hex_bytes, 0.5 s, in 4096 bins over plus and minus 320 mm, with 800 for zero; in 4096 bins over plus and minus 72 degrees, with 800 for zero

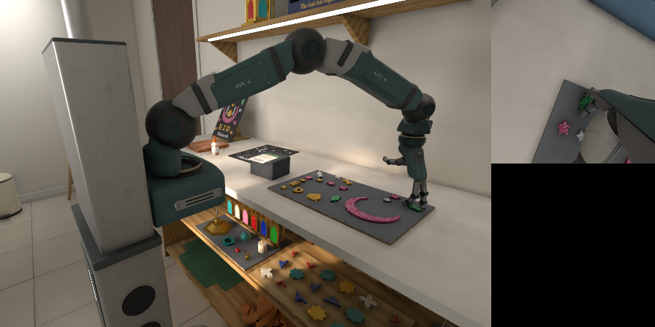R 461 319 739, -17 80 58, 22 60 -77, 96, tips 15 -36 107, 26 140 100, 4 110 125. Base. Camera 379, -1 32 95, 100 2 0

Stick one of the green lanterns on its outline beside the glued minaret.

87A8127F27F7917968000800800800800800800800800800800800800
